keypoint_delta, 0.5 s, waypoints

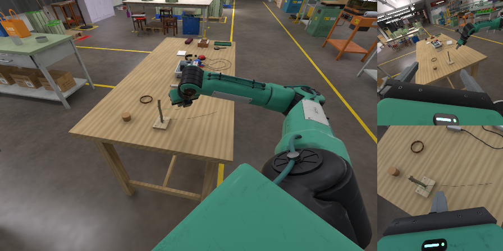R -38 428 584, -23 82 52, 91 0 40, 0. L -398 206 206, 42 25 87, 76 42 -49, 110. Camera 579, 0 69 72, 100 0 0

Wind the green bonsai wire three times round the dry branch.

R496502571506498506506498504 L500500500
